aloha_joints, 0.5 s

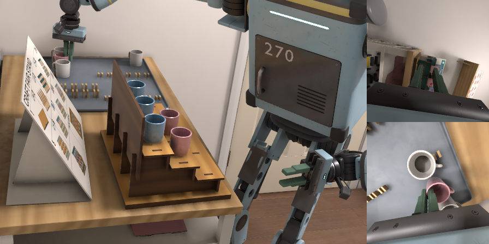R joints 93 92 -111 49 117 -61 -86, 221 -824 54, 2 -3 -100, 59 -80 4, 5. L joints 59 49 -122 124 -80 -80 25, 309 138 58, 90 -43 1, -1 0 100, 24. Torso joints 463. Base. Camera 1331 519 724, -72 -51 -46, -62 77 12
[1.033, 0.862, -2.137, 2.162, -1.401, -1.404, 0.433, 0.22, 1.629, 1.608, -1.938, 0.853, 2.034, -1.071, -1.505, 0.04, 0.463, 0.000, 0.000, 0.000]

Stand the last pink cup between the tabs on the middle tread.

[1.037, 0.865, -2.137, 2.168, -1.402, -1.403, 0.430, 0.22, 1.770, 1.824, -1.689, 1.236, 1.672, -1.305, -1.171, 0.00, 0.462, 0.000, 0.000, 0.000]
